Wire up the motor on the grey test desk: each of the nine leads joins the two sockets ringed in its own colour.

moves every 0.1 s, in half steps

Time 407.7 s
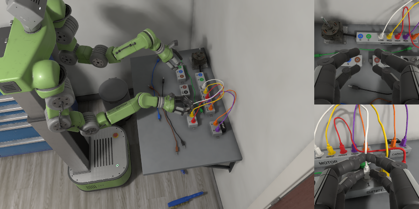C556 R526795445596527500500501400000t518494644i518504643m482511646r482489646e394781414 L512763496561579508513500401025t518520646i518480647m482480646r482520647e407751502

hold
R494498500 L489504500502506504500t500498500i500502500m500502500r500498500e503502503
R494500500t500510494i500484491m500476487r500524487e500500500 L477512498503512511500t500497499i500505498m500505498r500495498e504510501
Rt500498499i500501499m500493496r500507496e501496501 L466518495506520517500t500499500i500502500m500502500r500499500
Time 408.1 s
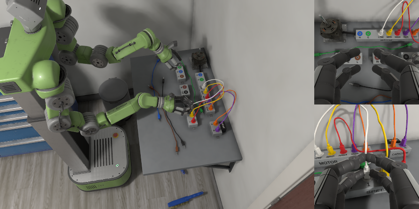C556 R526795445596527500500501400000t518494644i518504643m482511646r482489646e394781414 L510765495559581506509501400022t518519646i518481646m482482646r482518646e407752502

Rt500489502i500513503m500506500r500494500 L459522494506526520500t500497500i500505499m500504499r500495499
Rt500488503i500514504m500507501r500493501 L455528493506528522500t500494498i500509497m500509497r500491497e497504506
R496498502i500514504m500507501r500493501 L455530493508530524500t500499500i500501500m500501500r500499500e502506504
R494492500t500497501i500507502m500504501 L457528493508530524500t500502501i500496502m500496502r500504502e503500503
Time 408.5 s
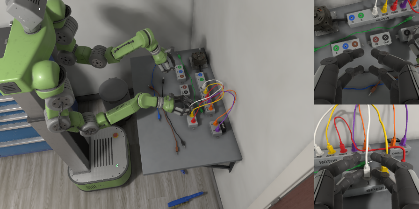C556 R525795445596527500500501400019t518482646i518516646m482517647r482483647e394782414 L500771494546589500487507401011t518515645i518488644m482488644r482512644e405753503

R486486500i500502500m500501500r500499500 L457528493506528525500i500494502e500498500
R470472499 L455530493506528525500m500496501r500504501e503504500
R463454498499500501500t500498500i500501500m500502500r500499500 L453528492506528522500
R467444497498498511500 L453530492506530522500
